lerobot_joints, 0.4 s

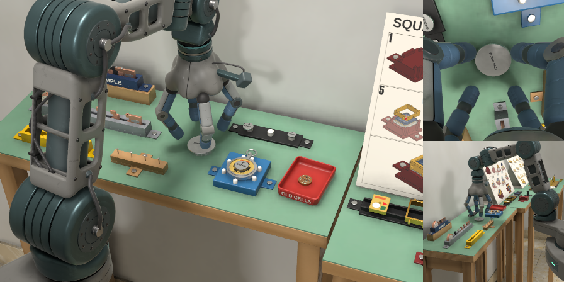R joints 57 -24 12 102 0 67 -134, 457 -338 50, 0 0 -100, -19 98 0, 63, tips 0 -41 158, 41 0 158, 0 41 158, -41 0 158. Torso joints 430. Camera -573 -354 847, 78 0 -63, -4 -100 -5
{"j1.pos": 57.1, "j2.pos": -23.9, "j3.pos": 11.8, "j4.pos": 101.5, "j5.pos": -0.5, "j6.pos": 66.8, "j7.pos": -133.6, "grip.pos": 39, "thumb_x.pos": 0.0, "thumb_y.pos": -41.0, "thumb_z.pos": 157.7, "index_x.pos": 40.6, "index_y.pos": 0.0, "index_z.pos": 157.5, "middle_x.pos": 0.0, "middle_y.pos": 40.7, "middle_z.pos": 157.8, "ring_x.pos": -40.8, "ring_y.pos": 0.0, "ring_z.pos": 157.9, "t1.pos": 430.4}

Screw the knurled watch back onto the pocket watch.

{"j1.pos": 57.0, "j2.pos": -24.1, "j3.pos": 12.1, "j4.pos": 101.7, "j5.pos": -0.1, "j6.pos": 66.3, "j7.pos": -134.0, "grip.pos": 38, "thumb_x.pos": 0.0, "thumb_y.pos": -40.0, "thumb_z.pos": 157.7, "index_x.pos": 39.6, "index_y.pos": 0.0, "index_z.pos": 157.5, "middle_x.pos": 0.0, "middle_y.pos": 38.7, "middle_z.pos": 157.8, "ring_x.pos": -38.8, "ring_y.pos": 0.0, "ring_z.pos": 157.9, "t1.pos": 430.4}
